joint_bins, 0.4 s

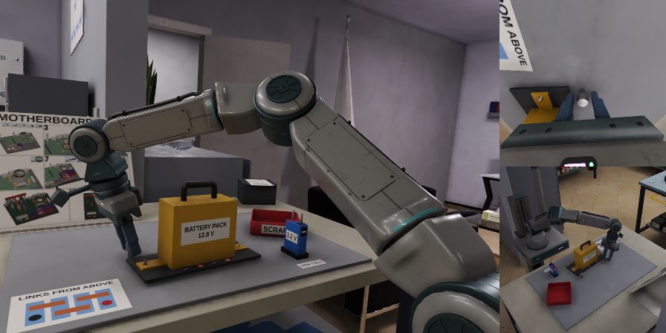R joints -2 50 51 74 -52 86 -44, 603 233 33, 5 -31 -95, 99 16 0, 33. Torso joints 571. Base. Camera -85 383 289, 85 -52 -12, -52 -85 6

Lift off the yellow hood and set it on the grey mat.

129 118 131 121 136 139 120 76 128 128 128 128
